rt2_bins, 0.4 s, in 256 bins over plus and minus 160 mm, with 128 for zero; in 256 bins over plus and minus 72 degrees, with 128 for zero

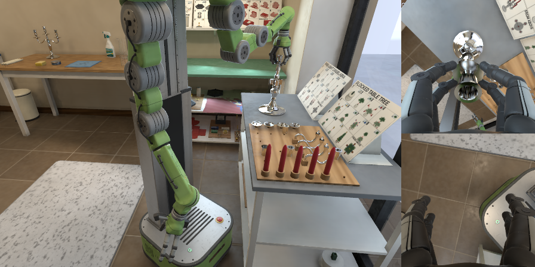R 170 -288 503, -20 -34 -92, -75 66 -8, 126, tips 18 -74 147, 18 74 147, -18 74 147, -18 -74 147. L 97 741 1038, 0 1 -100, 100 -8 0, 38, tips 19 27 146, 18 -27 146, -18 -27 146, -18 27 146. Base. Camera 701 -674 1379, -57 66 -49, 76 65 -1

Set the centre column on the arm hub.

0 128 128 128 128 128 128 0 128 128 128 128 128 128 128 128 128 128 128 128 128 128 125 128 128 127 208 128 128 128 129 128 127 128 128 128 128 128 128 128 128 128
